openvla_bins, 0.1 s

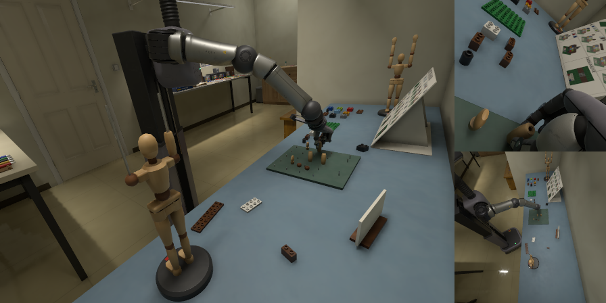R 388 -26 892, 6 87 49, 88 -28 38, 5, tips 13 27 104, 13 51 105, 6 37 59, -9 34 53. Base. Camera 1143, -12 -91 -40

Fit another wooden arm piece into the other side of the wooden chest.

128 124 126 128 128 128 0 128 128 128 128 128 128 128 128 128 128 128 127 128 128 128
